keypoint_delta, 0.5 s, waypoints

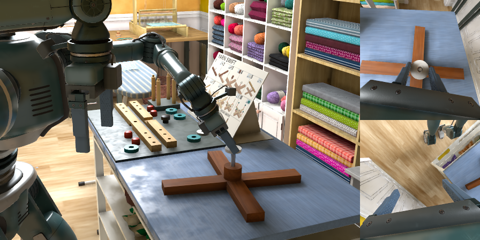R -140 274 736, 0 100 0, 17 0 99, 110. L 151 508 1249, 57 82 3, 6 0 -100, 45. Base. Camera 634, 0 33 95, 100 0 0

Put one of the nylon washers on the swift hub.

R500500500 L501510500499500509500500490 B500500500
